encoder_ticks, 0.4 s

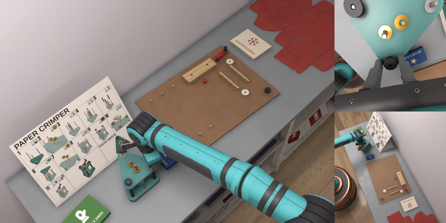R joints -31 -5 107 0 78 117, 521 281 138, 0 0 -100, 100 8 0, 33. Camera -152 376 1403, 55 -14 -82, -34 -94 -7
1690,1990,3271,2047,2931,3377,33

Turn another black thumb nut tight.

1689,1991,3271,2046,2932,2672,33
